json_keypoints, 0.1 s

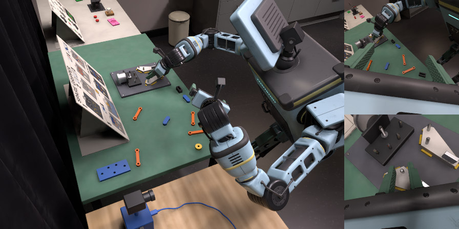R 588 -437 48, 61 -35 -71, -50 -87 0, 26. L 465 87 320, -27 -88 -39, -80 43 -41, 110. Base. Camera 767 759 938, -18 -69 -70, -97 24 1
{"right": {"points": [514.7, -395.0, 133.0, 599.4, -417.4, 47.8, 576.3, -457.4, 47.9]}, "left": {"points": [497.9, 191.9, 367.2, 413.0, 114.7, 293.3, 517.3, 58.4, 346.7]}, "base": [0.0, 0.0, 0.000]}

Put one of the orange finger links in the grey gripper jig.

{"right": {"points": [514.0, -389.4, 156.2, 600.6, -406.4, 71.7, 580.4, -447.9, 71.9]}, "left": {"points": [497.7, 192.1, 367.3, 412.9, 114.8, 293.4, 517.2, 58.6, 346.8]}}
